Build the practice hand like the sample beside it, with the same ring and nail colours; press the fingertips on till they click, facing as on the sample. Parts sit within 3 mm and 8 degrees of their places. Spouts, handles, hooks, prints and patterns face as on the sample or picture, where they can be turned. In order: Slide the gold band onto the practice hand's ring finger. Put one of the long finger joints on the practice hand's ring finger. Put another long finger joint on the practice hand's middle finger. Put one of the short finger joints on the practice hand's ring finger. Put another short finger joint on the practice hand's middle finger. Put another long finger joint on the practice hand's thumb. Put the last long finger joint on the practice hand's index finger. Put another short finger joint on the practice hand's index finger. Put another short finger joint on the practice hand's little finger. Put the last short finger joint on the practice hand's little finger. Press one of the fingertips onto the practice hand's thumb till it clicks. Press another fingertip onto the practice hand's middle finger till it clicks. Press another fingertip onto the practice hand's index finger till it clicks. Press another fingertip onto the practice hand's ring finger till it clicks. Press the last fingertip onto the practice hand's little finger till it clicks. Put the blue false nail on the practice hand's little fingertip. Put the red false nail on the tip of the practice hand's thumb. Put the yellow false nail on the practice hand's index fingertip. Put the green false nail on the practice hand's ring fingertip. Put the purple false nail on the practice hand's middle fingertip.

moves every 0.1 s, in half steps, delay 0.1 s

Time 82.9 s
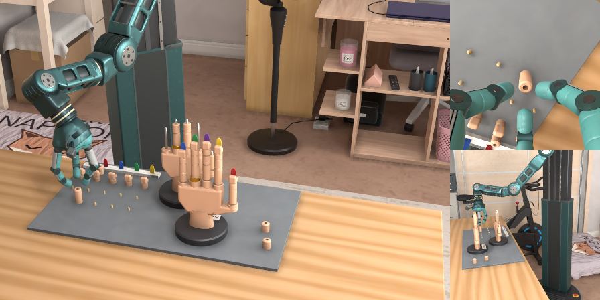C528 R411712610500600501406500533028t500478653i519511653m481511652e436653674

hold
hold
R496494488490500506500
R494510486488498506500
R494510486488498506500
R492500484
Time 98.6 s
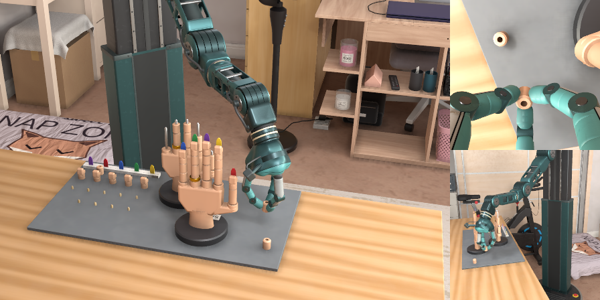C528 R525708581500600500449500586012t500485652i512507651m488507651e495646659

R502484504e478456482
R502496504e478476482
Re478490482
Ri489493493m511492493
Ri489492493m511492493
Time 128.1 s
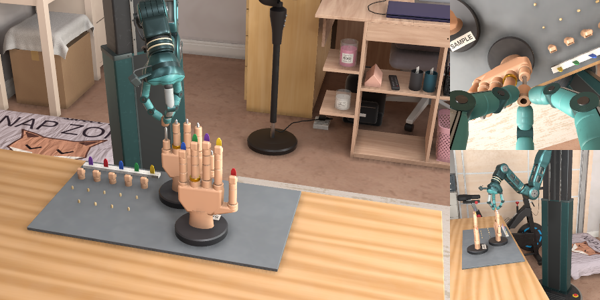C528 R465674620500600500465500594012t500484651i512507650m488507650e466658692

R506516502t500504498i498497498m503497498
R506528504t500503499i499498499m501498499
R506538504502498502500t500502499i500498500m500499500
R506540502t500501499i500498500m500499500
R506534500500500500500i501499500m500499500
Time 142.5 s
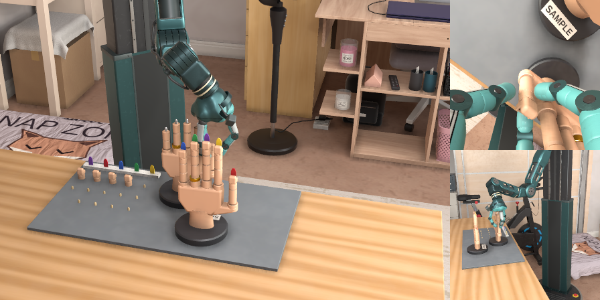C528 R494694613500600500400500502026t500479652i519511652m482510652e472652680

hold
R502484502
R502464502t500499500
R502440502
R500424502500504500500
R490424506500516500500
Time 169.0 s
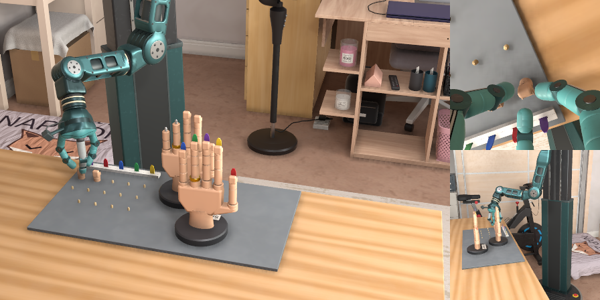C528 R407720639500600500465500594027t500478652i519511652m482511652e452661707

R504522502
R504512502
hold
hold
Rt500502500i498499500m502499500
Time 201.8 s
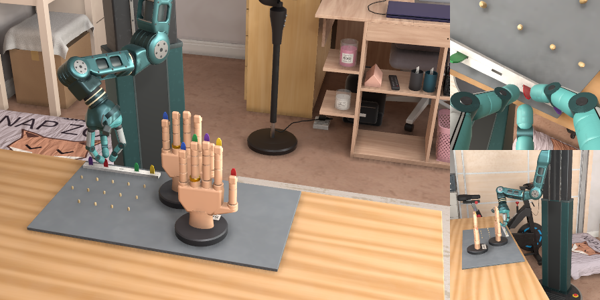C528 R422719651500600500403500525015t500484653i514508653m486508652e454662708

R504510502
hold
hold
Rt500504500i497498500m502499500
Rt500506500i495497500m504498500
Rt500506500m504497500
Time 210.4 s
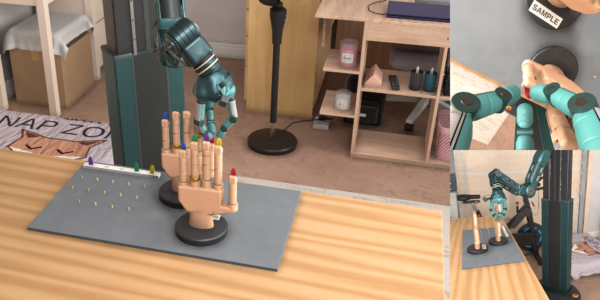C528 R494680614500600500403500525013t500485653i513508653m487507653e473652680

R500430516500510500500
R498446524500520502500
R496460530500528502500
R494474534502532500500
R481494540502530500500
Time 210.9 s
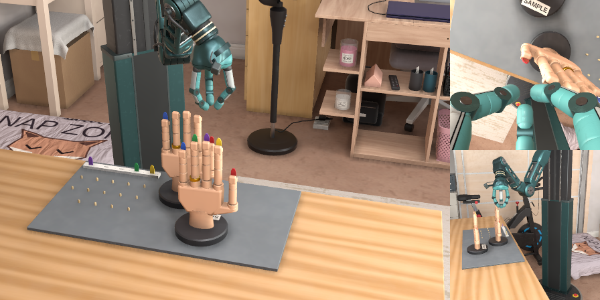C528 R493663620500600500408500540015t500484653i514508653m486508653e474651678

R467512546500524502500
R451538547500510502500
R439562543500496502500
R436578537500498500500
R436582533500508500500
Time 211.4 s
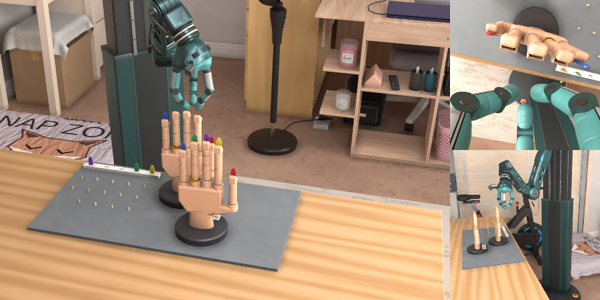C528 R480672631500600499414500550015t500484653i514508653m486508653e469658691

R438584531502516502500
R440582531502520502500
R442578529500520502500
R448572525498520502500
R456568521500516502500
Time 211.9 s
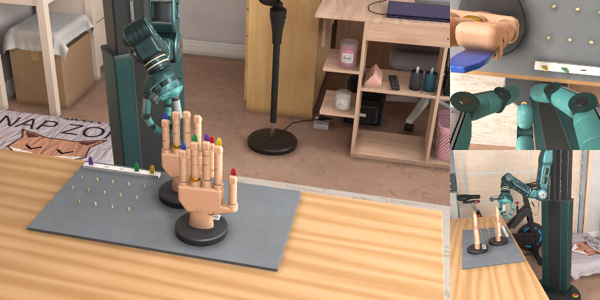C528 R461693639500600500423500563015t500484653i514508653m486508653e464663711

R466570518500514502500
R478576512
R488576508
R496556504
R502530502
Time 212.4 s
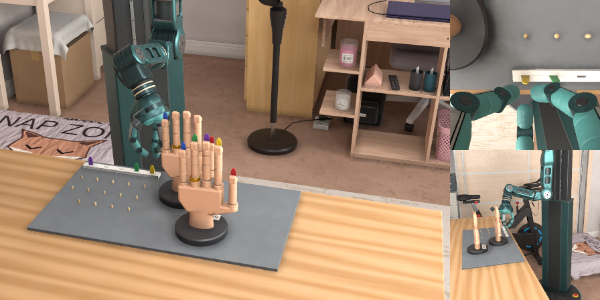C528 R453712643500600500428500570015t500484653i514508653m486508653e466663721

R506512500500500500500
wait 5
R506504500
hold
hold
R506502500
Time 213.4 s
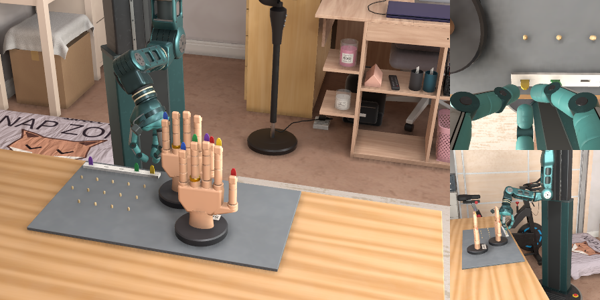C528 R453714643500600500428500570015t500484653i514508653m486508653e466663721

hold
R506506500
R504520498
R504534496
R504534496
R506528500
R506516502
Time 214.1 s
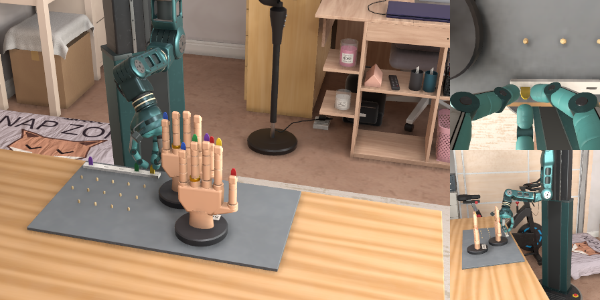C528 R453719642500600500428500569015t500484653i514508653m486508653e466663721

hold
hold
Rt500503500i497498500m503498500
Rt500506500i495497500m505497500
Ri495497500
Rt500506500i494497500m505497500
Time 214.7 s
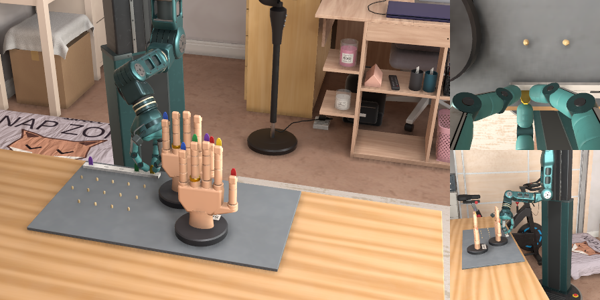C528 R453721642500600500428500569010t500487653i512507653m488507653e466663721

Rt500506500i494497500m505497500
Rt500502499i497498498m502499498
R504504500t500504497i494496495m507496495
Rt500506495i491495493m510494493
hold
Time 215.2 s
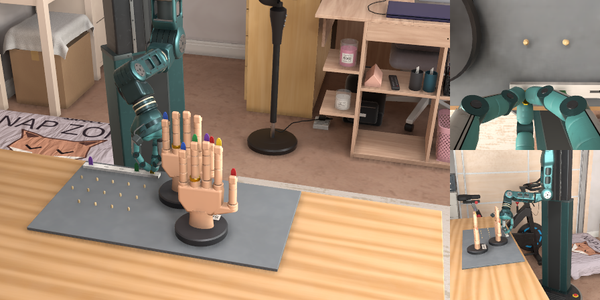C528 R453721642500600500428500569002t500491653i508505653m491505653e466663721

Rt500506497i492496496
Rt500504499i495498498m506496497
hold
Rt500504498
R506500500m507496496
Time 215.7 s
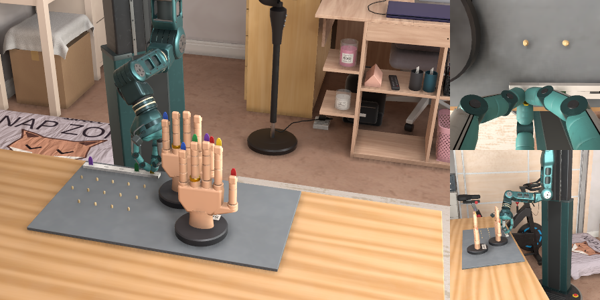C528 R453721642500600500428500569001t500492653i507504653m491505653e466663721

R506494500
R506482500
R506462500
R510442500
R520430498
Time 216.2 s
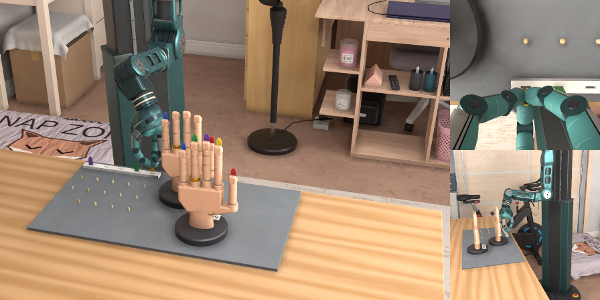C528 R453716642500600500428500570001t500492652i507504653m491505653e466663721

R530426498
R542426497t500505497i493497496m508495495
R556426493i493497496m509494495
R570428493i494497496m508495495
R576430491i493497496m509494495
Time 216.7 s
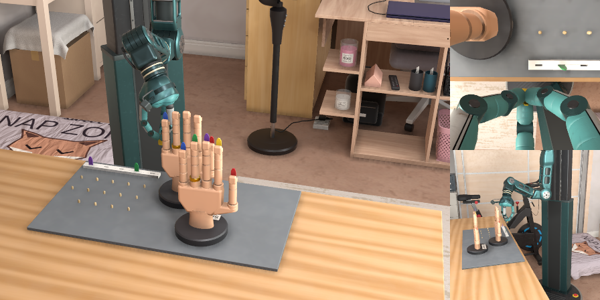C528 R461695641500600499428500569001t500492652i507504652m492505652e465663717

R578432487502502500500i494498497m508495496
R576430481t500504498i495498497m507495496
R570432467i495498498m507495496
R559436449i495498498m507495496
R543444431i495498498m507495496
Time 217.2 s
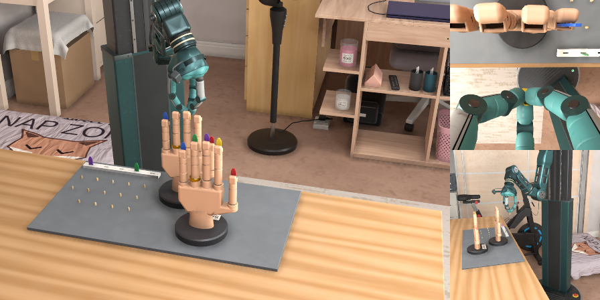C528 R480676636500600500429500570001t500492652i507504652m492505653e468661702

R527454420
R515470432
R507484454
R504494478
R504500494
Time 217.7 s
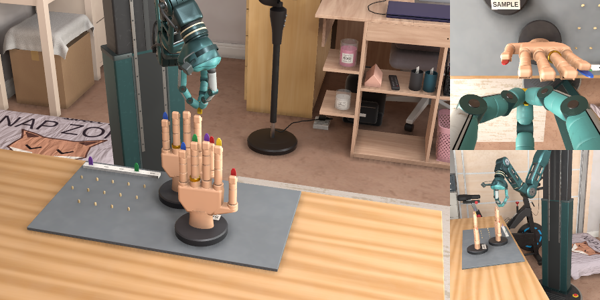C528 R486664619500600501429499570001t500492652i507504652m492505653e473653681

R504502500
hold
hold
hold
hold
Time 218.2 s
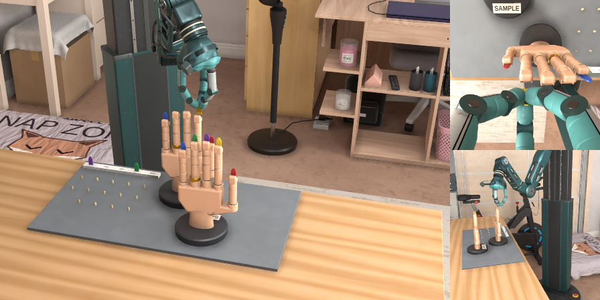C528 R486664618500600500429500570001t500492652i507504652m492505653e473652680

R504504494500490500500
R502504486500482500500i495499497m507495495
R500508488500484502500i495499497m507494495
R502512492500492502500i495499498m507494496
R504514498
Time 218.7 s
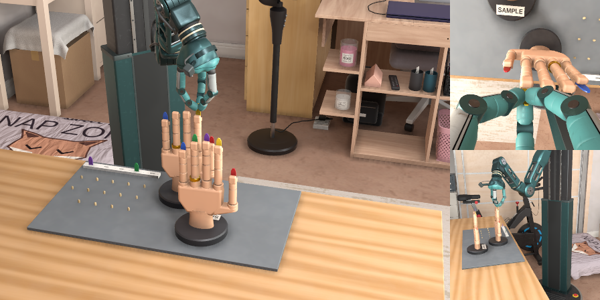C528 R485664616500600500423500563001t500492652i507504652m492505652e472652679

R504514500500498500500
R504516502i495498497m508494495
R506516502i494498497m508494495
Rt499505498i493498497m508494495
R504510500i493497497m509494495
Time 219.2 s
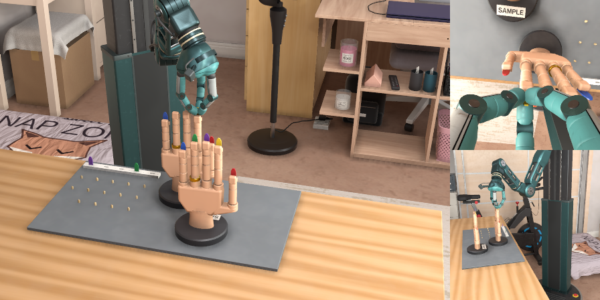C528 R485667615500600500421500562001t500492652i507504652m492505652e472652680

Ri493497497m509493495
Rt499505497i493498496m509493494
Rt499505498i494498497m508494495
R504506502t499504498i495499498m507494496
R504504502t500503499i497499499m505496497
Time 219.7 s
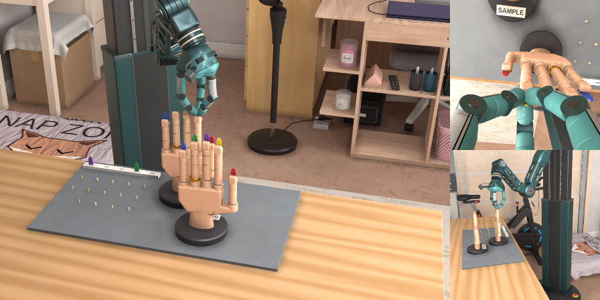C528 R485667615500600500421500562000t500492652i507504652m492505652e472652680

Rt500501499i499500499m502499499
Rt500499500i500500499m499500500
Ri501501500
Rt500498500i502501500m499501500
Rt500497500i502501500m498501500
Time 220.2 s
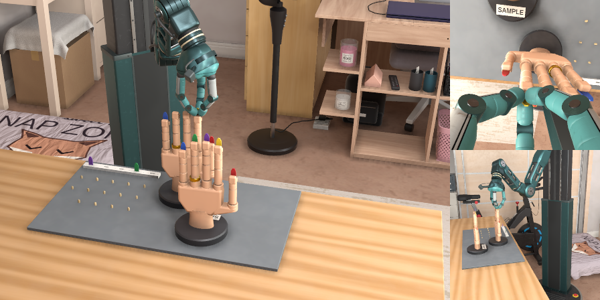C528 R485667615500600500421500562004t500490652i508505652m490506653e472652680

Rt500496499i504502500m497502499
Rt500497500
Ri504502501m499501500
hold
Ri503502501
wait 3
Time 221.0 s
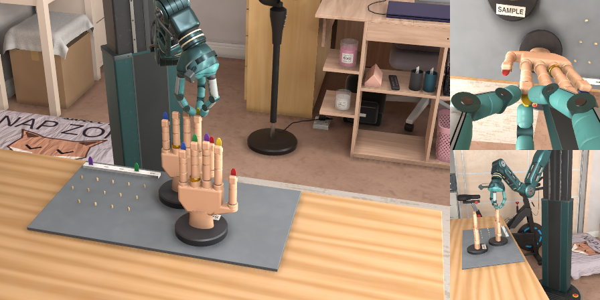C528 R485667615500600500422500562011t500486652i512507652m488507652e472652680

hold
hold
R502504500
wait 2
R504488500i502501502
R502472502t500499500i504502502m499501500
R492466510500502500500
R478470520i501500500
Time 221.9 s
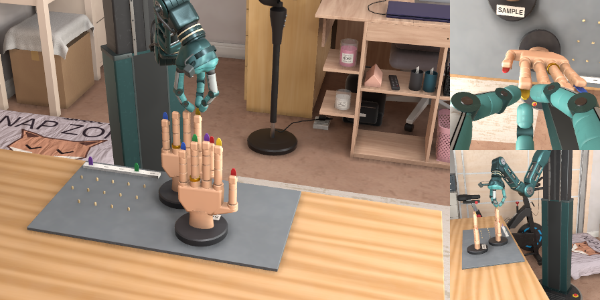C528 R485663616500600500422500562014t500486652i514508653m487507652e472651678

R460490533500508502500t500499500
R445512543500516502500i499499499
R441526547502516500500
R443534545502512500500
R447544541500498502500
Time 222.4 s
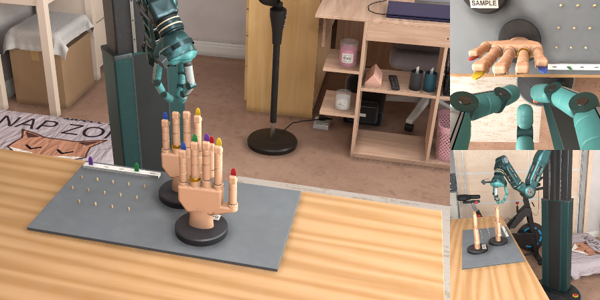C528 R471664626501600500429501570015t500485652i514508653m487508652e466655684

R449554539500488502500
R451570539
R452584537502500502500
R454592537
R456596537500504502500
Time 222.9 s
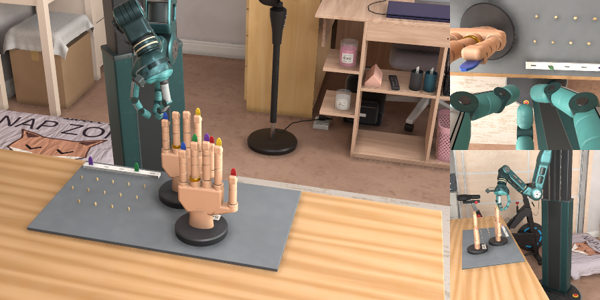C528 R456681636500600500426500567015t500484652i514508652m487508652e462661702

R456598535
R458598533500504500500
R466596528
R476590520500502502500
R488566512
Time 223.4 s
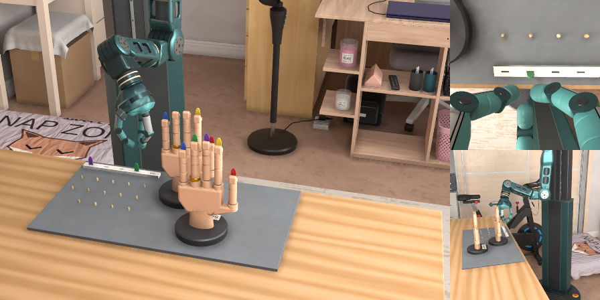C528 R444707645501600500428500570015t500484652i514508652m487508652e464663718

R500540504
R504518500
hold
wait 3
R506502500
hold
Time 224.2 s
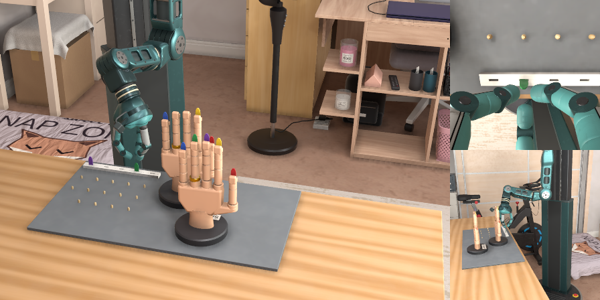C528 R442714646500600500428500570015t500484652i514508652m487508652e465663720

R506502500
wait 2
R506520498
R506536496
R504536496
R504526498
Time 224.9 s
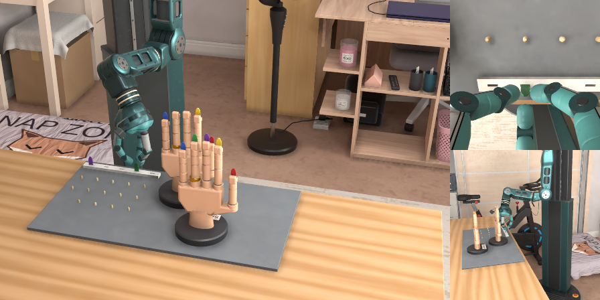C528 R443719645500600500428500570015t500484652i514508652m487508652e465663720

R504516500
hold
hold
Rt500502500i498499500m502499500
Rt500504500i496498500m504498500
Rt500504500i496498500
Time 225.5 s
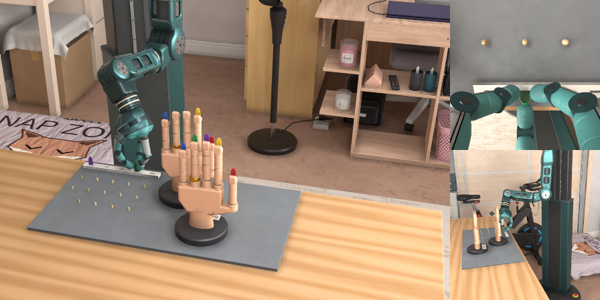C528 R442721645500600500428500570013t500485652i513507652m487507652e465663720

Rt500504500i496497500m504498500
Rt500504500i495497500m504498500
Rt500504500m504498500
Rt500501500i499499499m501499499
Rt500503498i495497496m506497496
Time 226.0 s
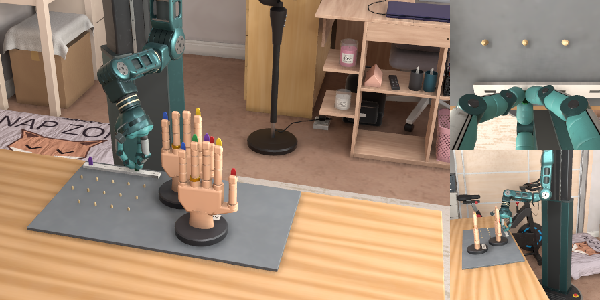C528 R442721645500600500428500570003t500490653i508505653m491505653e465663720

Rt500506496i491495494m509495494
hold
hold
Ri493496496
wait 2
R506492500
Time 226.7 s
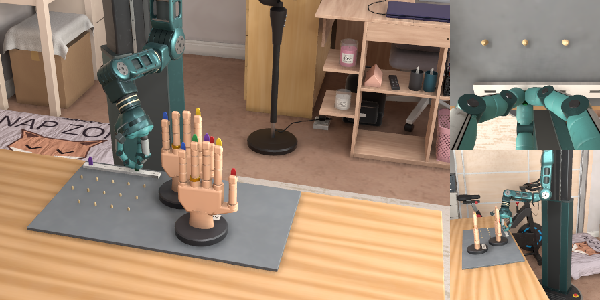C528 R442721645500600500428500570001t500491652i508504652m492505652e465663720

R508480500
R518462498
R532444498
R550428497
R564420495
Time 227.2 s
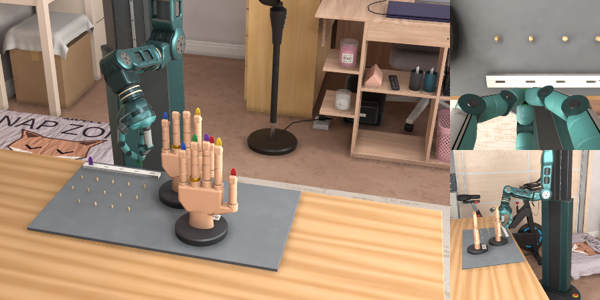C528 R445712645500600500428500570001t500491652i508504652m492505652e465663720

R570414493
R572414493
R570414489500502500500
R568416483
R560416469
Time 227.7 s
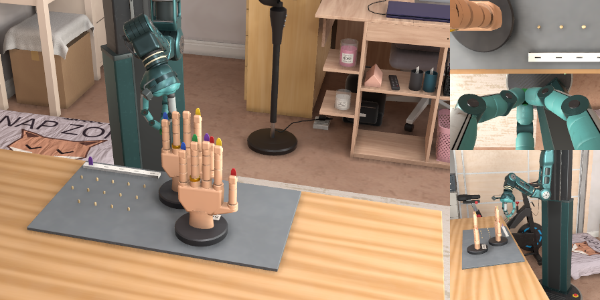C528 R462688643499600499429500570001t500491652i508504652m492505652e465663716

R551420451
R535428432502502500500
R521440422
R513456432t500504498i494497497m507496496
R507474454t500503499i495498498m506496497
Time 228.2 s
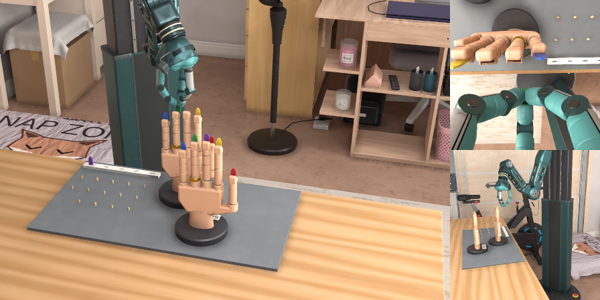C528 R473667628499600500430500571001t500491652i508504652m492505652e467657690

R504488478i495498498m506496497
R504496492m506496497
Rm506496497
hold
R506504500500500500500
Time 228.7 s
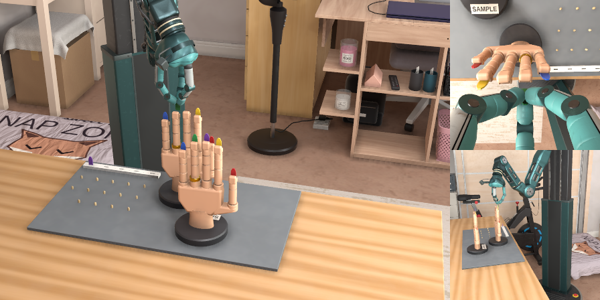C528 R473663622500600500430500571002t500491652i508504652m492505652e467654682

hold
hold
hold
hold
R506504504
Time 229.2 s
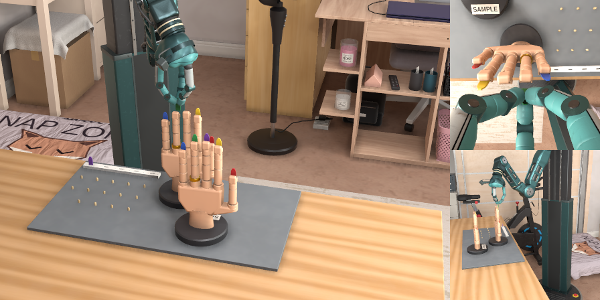C528 R473663621500600500430500571002t500491652i508505652m492505652e467654683

hold
hold
hold
R502502492500496500500
R500502484500494500500
R498506484
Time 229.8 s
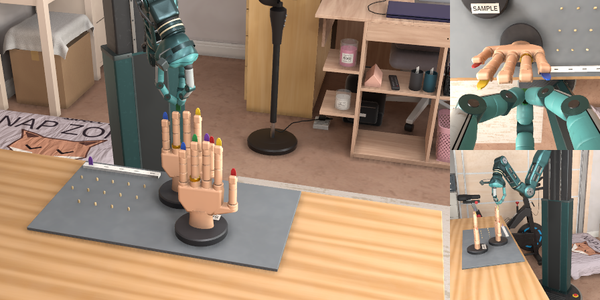C528 R473663621500600500429500570002t500491652i508505652m492505652e467654682

R500510490500496502500
R504512496
R506514500
R504516502
R504516502
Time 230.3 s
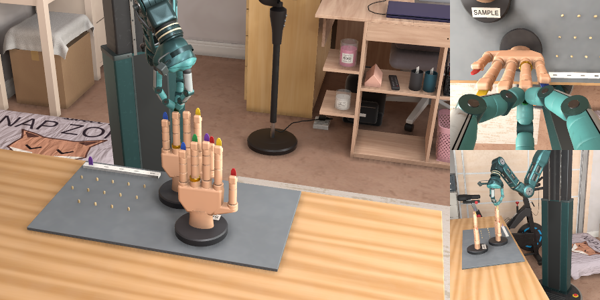C528 R472665619500600500427500568002t500491652i508504652m492505652e466654682

Rt500505498i494497497m507495496
Rt500505497i493497496m508495495
Ri493497496m508494495
Ri493497496m508494495
Ri494497497m507495496
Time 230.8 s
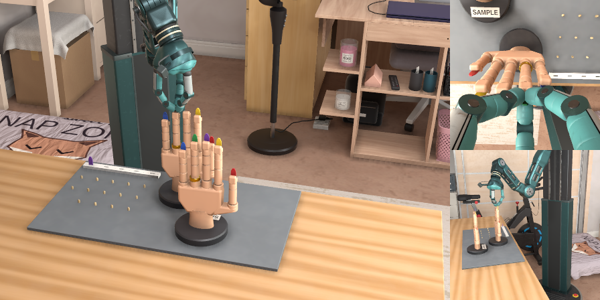C528 R472667619500600500427500568001t500491652i507504652m492505652e466654683

Rt500504498i495498497m506495496
R504502502t500503499i496499499m504497498
Rt500501499i499499499m502499499
Rt500499500i501500500m499500500
Rt500499500
Rt500498500i502501500m499501500
Rt500497500i502501500m498501500
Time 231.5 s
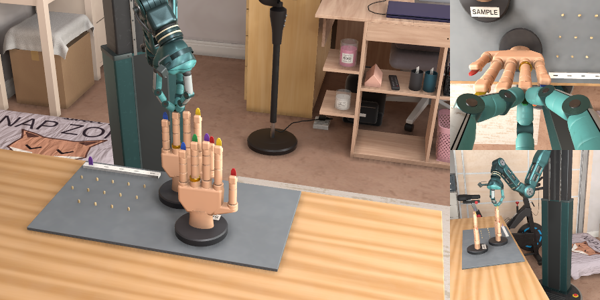C528 R472666619500600500427500568004t500490652i509505652m490506653e466654683

Rt500497500i503502500m497501500
R506502500
Ri502501500
Rt500499500
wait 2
R504488500500504500500t500499501
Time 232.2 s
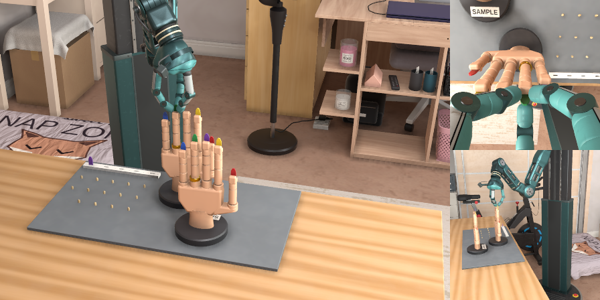C528 R472666619500600500427500568011t500487652i512507652m488507653e466654683

R504474502500510500500t500498501i501501500m499501500
R496470506500522500500
R484474512500530500500
R468482522502532502500
R456494529502528502500
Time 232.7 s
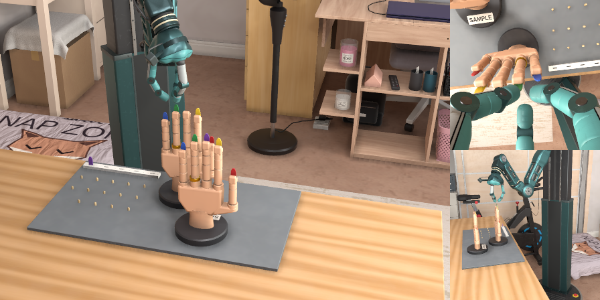C528 R469660621501600499440501580014t500485653i513507652m487508653e466653681

R450514533
R448530533500496502500
R450542531500482502500
R450548531500478500500i501500500
R450554531500480500500
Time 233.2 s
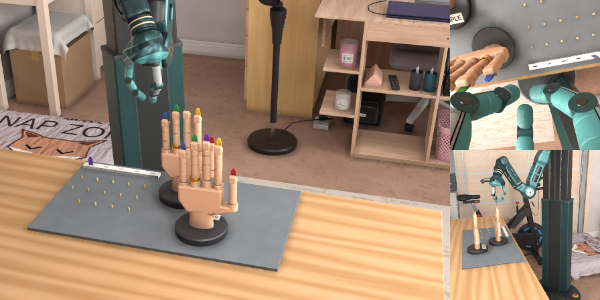C528 R454666629500600500441500581014t500485653i513508652m487508653e460657689

R450556531502482502500
R450556531502482502500
R450556533500480500500
R444562535
R435570539500496502500
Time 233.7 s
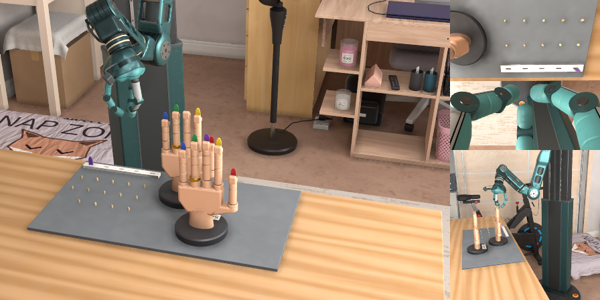C528 R439680638501600500428501570015t500485653i514508652m487508653e456660701

R431572541
R431572543
R431572541
R433574541
R444576535
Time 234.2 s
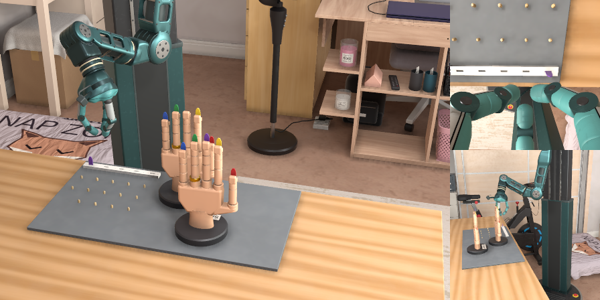C528 R419699649500600500428501569015t500485653i514508652m487508653e455662710

R458574525
R478556516
R496534506
R504516500
hold
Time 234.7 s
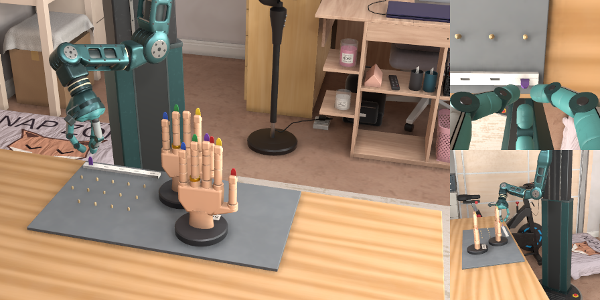C528 R411714654500600500428500569015t500485653i514508652m487508653e454662712

hold
hold
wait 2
R502500500
hold
hold
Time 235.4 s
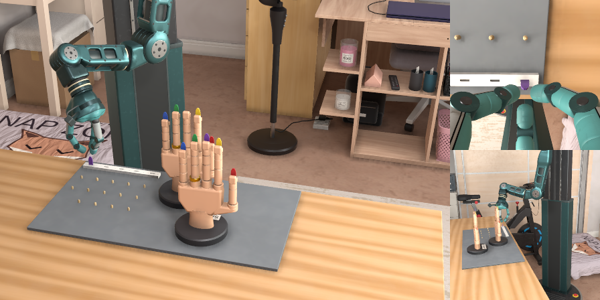C528 R410714653500600500428500569015t500485653i514508652m487508653e454662712

hold
R504520500500502500500
R504536500
R506538500
R504528500500500500500
R504516502
